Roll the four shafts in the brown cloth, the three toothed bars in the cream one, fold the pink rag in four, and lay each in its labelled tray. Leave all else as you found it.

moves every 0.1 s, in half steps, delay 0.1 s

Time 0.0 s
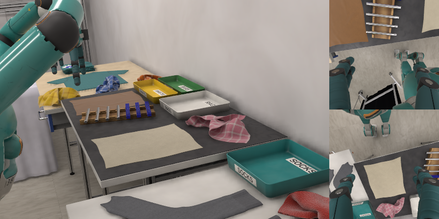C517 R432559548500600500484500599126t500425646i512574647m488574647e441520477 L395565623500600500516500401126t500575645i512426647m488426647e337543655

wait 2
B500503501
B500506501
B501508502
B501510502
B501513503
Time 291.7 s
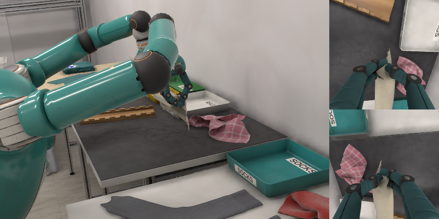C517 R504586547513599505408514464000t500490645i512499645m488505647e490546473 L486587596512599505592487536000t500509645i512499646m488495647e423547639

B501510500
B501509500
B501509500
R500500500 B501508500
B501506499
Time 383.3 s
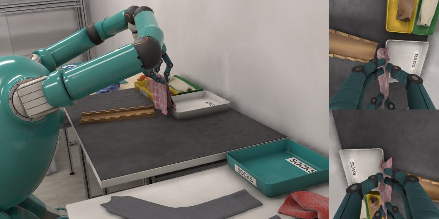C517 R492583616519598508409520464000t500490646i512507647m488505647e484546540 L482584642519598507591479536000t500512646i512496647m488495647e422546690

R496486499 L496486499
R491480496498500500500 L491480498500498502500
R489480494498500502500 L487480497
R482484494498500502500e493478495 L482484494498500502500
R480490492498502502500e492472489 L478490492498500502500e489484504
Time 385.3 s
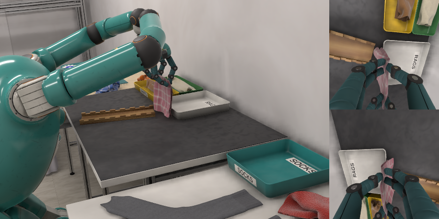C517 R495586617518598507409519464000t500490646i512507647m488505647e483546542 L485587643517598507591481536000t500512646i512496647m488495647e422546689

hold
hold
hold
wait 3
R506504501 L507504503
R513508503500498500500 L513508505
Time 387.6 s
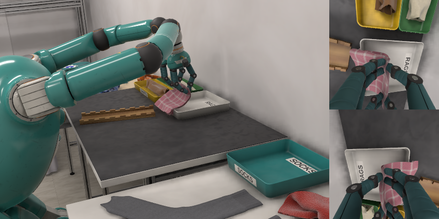C517 R514597625518598507409519464000t500490646i512507647m488505647e483552551 L504598650518598507591480536000t500512646i512496647m488495647e429552683

R520520508 L522522508498500502500
R520520508500500500500 L520522508
R520522508498500502500 L520522508
R518522508 L520522508
R518522506 L520522506
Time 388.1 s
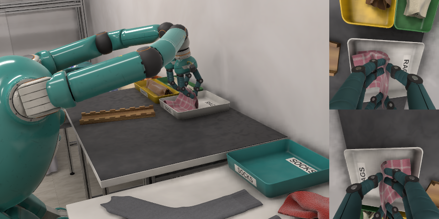C517 R519603627516598507409517464000t500490646i512507647m488505647e483556555 L509604653517598506591482536000t500512646i512496647m488495647e432556680

R518522506 L520522506
R520524506 L520522508
R520522508 L520522508
R520522508 L520522508
R520520508 L520520508
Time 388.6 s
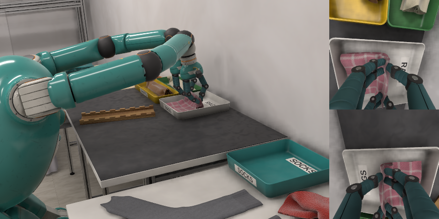C517 R524609629516599507408517463000t500490646i512508647m488505647e482559559 L515610655517598507591482537000t500512646i512496647m488495647e435559676

R520520510 L522518508
R522518510500500498500 L524516509
R524516509 L524516509
R526512509 L526512509
R524508509502500498500 L526508509502500498500
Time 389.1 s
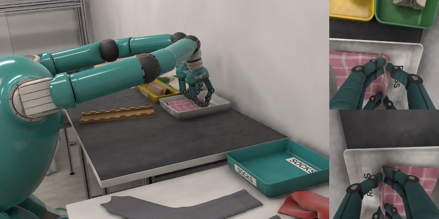C517 R530614631516598506409517463000t500490646i512507647m488505647e480563566 L521614657517598507591482536000t500512646i512496647m488495647e438562670

R520504508 L522504508
R513502505 L513502505502500498500
R507502505500500498500 L507502503
hold
hold
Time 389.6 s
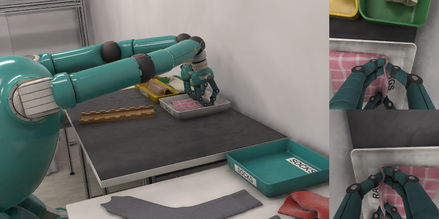C517 R535615633517598507409519463000t500490646i512507647m488505647e476564573 L525616659518598507591480536000t500512646i512496647m488495647e440563663

hold
Rt500517492i500489494m500488494 L502500500t500484492i500512494m500511494
R502500500t500507496i500497497m500497497 L502500500498500500500t500493496i500502497m500502497
Rt500495499i500507499m500509499 L502498500t500504499i500490499m500491499
R502498500t500491500i500510500m500512500 Lt500508500i500487500m500488500
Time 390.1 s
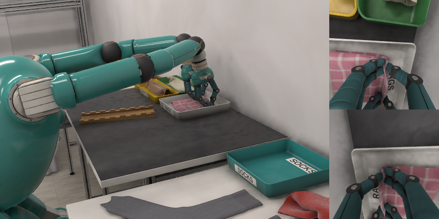C517 R535615633518598507409519463000t500490645i512508646m488506647e476564573 L525616659518598507591480536000t500511645i512495647m488494646e441563663

Rt500490501i500510501m500512501 L500498500t500509501i500487501m500488501
R500496500502500498500t500494501i500506501m500507501 L500496498t500505501i500493501m500493501
R500496502t500498500m500502500 L500496500502500498500
R502496500502502498500 L500496500m500500501
R500496500501500496500t500501500 L500498502501500496500m500501500
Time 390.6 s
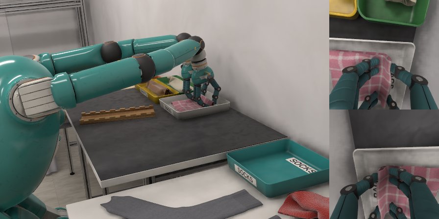C517 R535614633519598508409520464021t500480646i512518646m488518647e476563572 L526615659519598507591480536021t500519645i512482647m488482646e440563663

R502498500501500496500 L502496502501500496500m500501500
R502498502503500493500 L502498502503500493500
R505498503504500491500 L504498501504500491500
R509498502504500491500 L507500505504500491500
R511498504504500491500 L511498502504500491500
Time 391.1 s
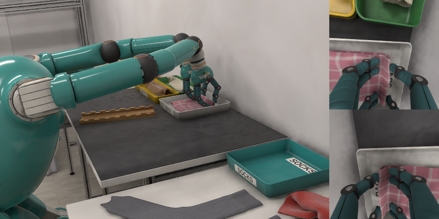C517 R536613633524597510410526464019t500481646i512518646m488518646e479563568 L526614659524597509590474536020t500520646i512482647m488482647e439563668

R511498504504500491500 L511498504504500489500e495490513
R511498506504500489500 L511498506504500489500e495494513
R513496505506500489500 L514496507504500489500e496496509
R513496505506500489500 L515498505504500489500e494500509
R513496503505500487500e507492484 L513494503505500487500
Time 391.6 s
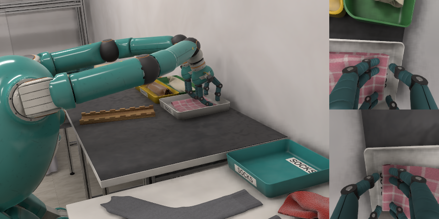C517 R539613635533593513413536466019t500481646i512518646m488518646e480563564 L530614661533593513587464534020t500520646i512482647m488482647e438562670

R509494504505500487500 L509494504505500487500
R505480503504500489500 L505482503504500489500
R500482500503500493500 L498482500503500493500
R500470500503500493500 L500470500503500493500
R500464500503500493500 L500464498501500494500
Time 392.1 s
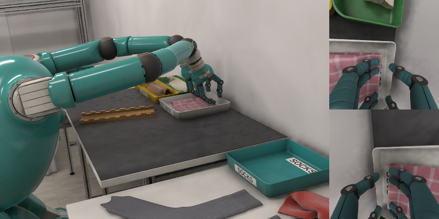C517 R542610636542589517417546467019t500481646i512518646m488518646e482561561 L532610661542589517583455533020t500520646i512482647m488482647e436560674

R493458497 L493460497
R487458495500500500500 L487458497500500500500
R480454492498500502500 L478454492500500502500
R476456491 L475454489
R482470494500500502500 L482470494
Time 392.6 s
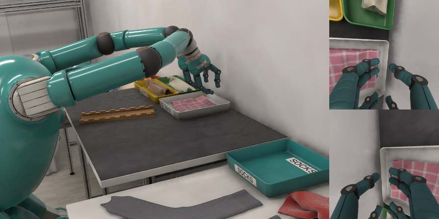C517 R539599635545588518418548468019t500481646i512518646m488518646e482555558 L529599660544588517582452532020t500520646i512482647m488482647e434555677

L493490497498500502500
hold
hold
hold
hold
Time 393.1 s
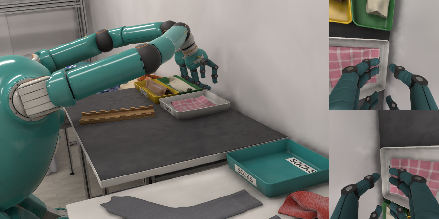C517 R537595634544588518418547468019t500481646i512518646m488518646e482553556 L527596659543589517582453533020t500520646i512482647m488482647e433553678

R489488494t500491500i500508500m500509500 L487490497t500508500i500492500m500492500
R475476487498500502500t500483500i500516500m500517500 L474478493t500516500i500483500m500483500
R463464481t500476500i500523500m500524500 L459464490500500502500t500523500i500477500m500476500
R456462477499500504500t500474500i500526500m500526500e500466469 L450462488t500526500i500474500m500473500
R453462473499500504500t500480500i500521500m500520500e499466465 L447464489501500504500t500520500i500480500m500479500
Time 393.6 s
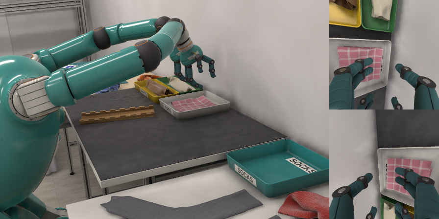C517 R531590631543589517417546467058t500461646i512536647m488537647e482551552 L521590658543589517583454533058t500538646i512463647m488463647e430550681

R455466469497500505500 L447468491m500488499
R455470469497500505500 L445472491499500504500
R454474467497500505500 L443474494497500505500
R455478462497500505500 L442476496497500507500e472480524
R456478458497500507500 L440480496e468476525
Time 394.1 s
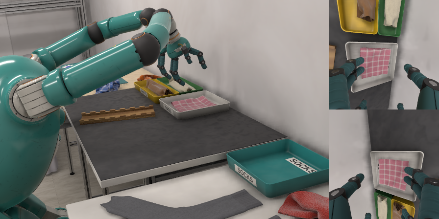C517 R518581622539591515416542466089t500446646i512553647m488552647e482544543 L506582655540590516584457533089t500554646i512448647m488447646e423545688

R458480454 L438482499499500506500e468480525
R457482452499500506500 L437482501497498507500
R457484452497500507500 L435484503497498507500
R457486452497500507500 L435486503497500507500
R457488450497500507500 L435488503497500507500
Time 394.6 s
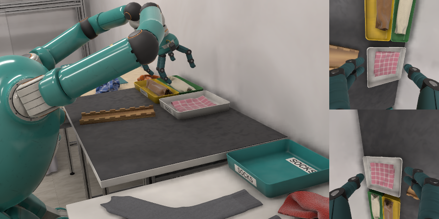C517 R507577609535593514414538466089t500446646i512553647m488552647e482540531 L489577655536592515586461534089t500554646i512448647m488447646e415540695

R457488450497500507500 L435488503499500506500
R457490452 L437490501499500506500
R455490452497500505500e489488457 L437492501497500505500
R455492452497500507500e487488458 L437494501497500505500
R455492452497500507500e487492460 L435494501499500506500
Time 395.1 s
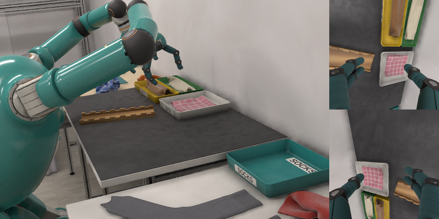C517 R495574596531594512412533465089t500446646i512553647m488552647e480538519 L471575655532594513587466535089t500554646i512448647m488447646e406539701

R455494452e488496462 L434494499499500506500
R456494454499500504500e486494462 L436494499497500505500
R456494454497500507500e484492463 L437496501497500507500
R455494452 L437496501
R455496452497500505500 L434496499499500504500
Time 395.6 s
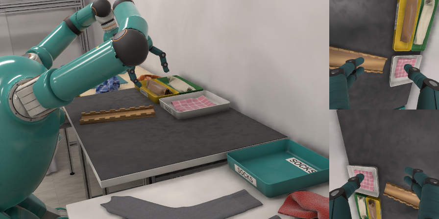C517 R482572583527596511411529465089t500446646i512553647m488552647e477536508 L454573655528595511589470535089t500554646i512448647m488447646e396537706

R456498454497500505500 L436498499499500506500e460492515
R466498464499500504500 L451500500
R479498476499500504500 L467500501499500504500
R489500488 L486500501
hold
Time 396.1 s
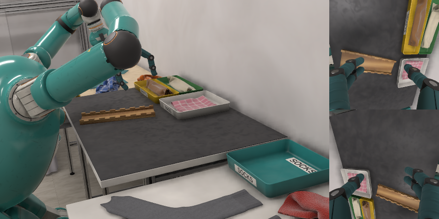C517 R473572574524597510410526464089t500446646i512553647m488552647e473536499 L441573655525596510590473535089t500554646i512448647m488447646e387536709

hold
hold
hold
hold
hold
